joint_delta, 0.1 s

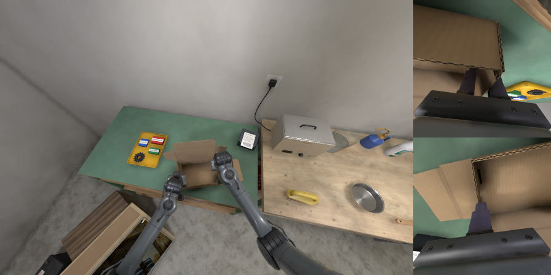R joints 8 0 -22 89 15 -90 8, 484 -120 73, 13 0 -99, 2 100 0, 0. L joints 3 14 -38 92 17 -63 22, 486 119 39, 50 3 -87, 2 100 4, 26. Torso joints 697. Base. Camera 228 -11 875, 51 -8 -85, -15 -99 0

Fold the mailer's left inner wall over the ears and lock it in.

R498496503483499511499501 L501505496500505499498499 T499 B500500500
